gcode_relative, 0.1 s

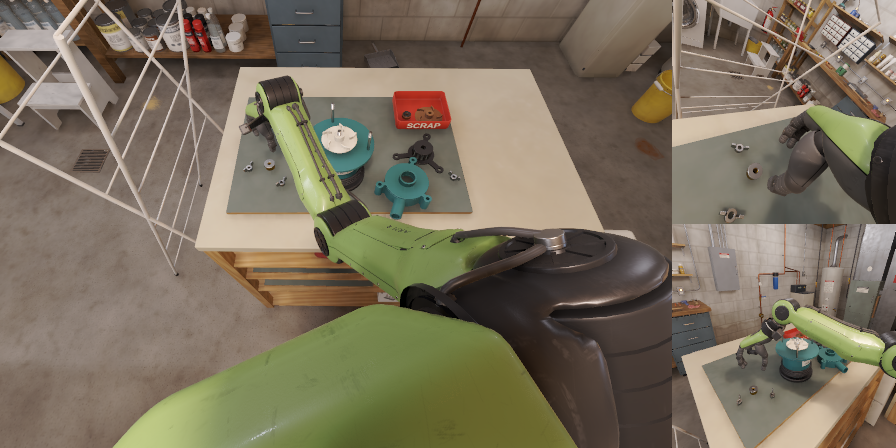R 675 -72 130, 3 1 -100, 98 21 3, 54, tips 15 12 124, 24 81 126, 7 81 125, -10 40 66. Base. Head -24 63. Camera 108 -26 694, 41 -18 -89, -40 -92 0

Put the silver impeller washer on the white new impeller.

G91 G1 X0.9 Y2.7 Z-19.8 A0.0 B0.0 C0.0 S54.2
